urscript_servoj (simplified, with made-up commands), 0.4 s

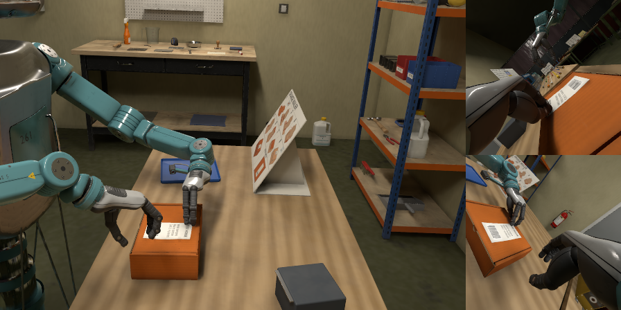R joints 63 78 -73 133 41 -43 46, 443 -246 162, 18 9 -98, 88 42 21, 40, tips 15 19 124, 21 74 126, 4 74 125. L joints 55 10 -50 55 109 -60 -82, 530 -46 84, 0 -54 -84, 1 84 -54, 0, tips 12 -48 122, 21 -50 125, 4 -52 127. Torso joints 317. Base. Camera 637 -997 657, 0 93 -38, 100 2 4
right: servoj([1.1054, 1.3626, -1.2802, 2.3215, 0.7175, -0.7487, 0.8021])
right: rq_move(148)
right: set_thumb([0.015, 0.019, 0.124])
right: set_index([0.021, 0.074, 0.126])
right: set_middle([0.004, 0.074, 0.125])
left: servoj([0.9630, 0.1781, -0.8705, 0.9535, 1.8977, -1.0531, -1.4299])
left: rq_move(255)
left: set_thumb([0.012, -0.048, 0.122])
left: set_index([0.021, -0.050, 0.125])
left: set_middle([0.004, -0.052, 0.127])
set_torso([0.317])
set_base([0.000, 0.000, 0.0000])

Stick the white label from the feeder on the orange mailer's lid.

right: servoj([1.1053, 1.3625, -1.2804, 2.3224, 0.7168, -0.7494, 0.8025])
right: rq_move(147)
right: set_thumb([0.015, 0.019, 0.125])
left: servoj([0.9775, 0.2144, -0.9193, 1.0178, 1.9038, -1.0075, -1.3680])
left: set_thumb([0.015, -0.048, 0.122])
left: set_index([0.020, -0.044, 0.124])
left: set_middle([0.004, -0.045, 0.125])
set_base([0.000, 0.000, -0.0003])
